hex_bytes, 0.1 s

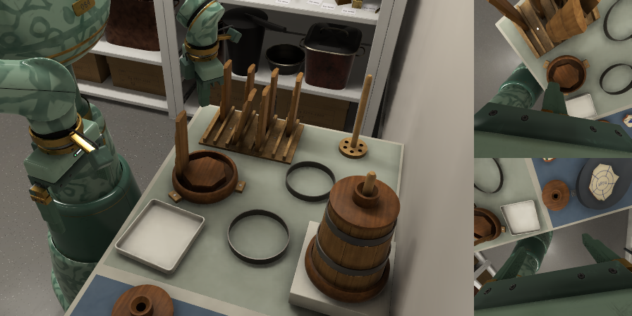R -249 543 482, -1 100 0, -38 0 -93, 110. L -76 607 828, -3 100 4, 45 5 -89, 0. Base. Camera 796, 0 69 72, 100 0 0

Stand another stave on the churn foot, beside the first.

80080080080080080000086A8357F6865867716CF1800800800
